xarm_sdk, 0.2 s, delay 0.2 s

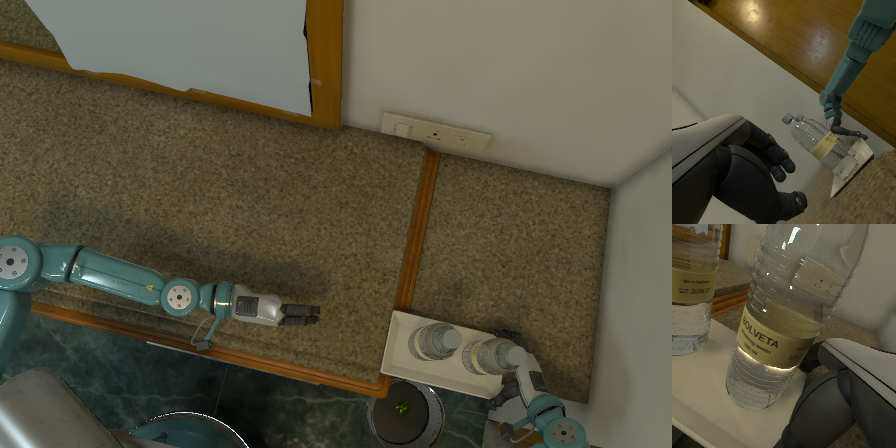R 511 -651 741, 4 40 -92, 100 3 5, 96, tips 16 -23 117, 22 114 119, 5 111 122. L 514 -269 858, 21 -72 -67, 1 68 -73, 23, tips 15 -28 124, 21 -66 125, 4 -66 125. Camera 412 -348 1900, 26 6 -96, 23 -97 0
right.set_servo_cartesian([510.7, -651.2, 741.0, 176.7, -23.3, 93.0])
right.set_gripper_position(850)
right.move_thumb(15.9, -22.9, 117.3)
right.move_index(21.7, 114.4, 119.3)
right.move_middle(5.1, 111.3, 122.3)
left.set_servo_cartesian([513.9, -268.8, 858.2, -132.4, 8.6, -171.6])
left.set_gripper_position(202)
left.move_thumb(15.2, -27.8, 124.0)
left.move_index(20.8, -65.8, 125.5)
left.move_middle(4.4, -65.5, 125.4)

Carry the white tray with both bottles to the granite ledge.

right.set_servo_cartesian([513.0, -671.5, 738.9, 177.1, -20.9, 92.3])
right.move_thumb(14.9, -13.8, 120.3)
right.move_index(19.9, 94.9, 125.1)
right.move_middle(5.4, 104.5, 122.9)
left.set_servo_cartesian([513.8, -268.8, 858.2, -132.4, 8.6, -171.6])
left.set_gripper_position(201)
left.move_thumb(15.2, -27.5, 124.2)
left.move_index(20.4, -65.9, 125.5)
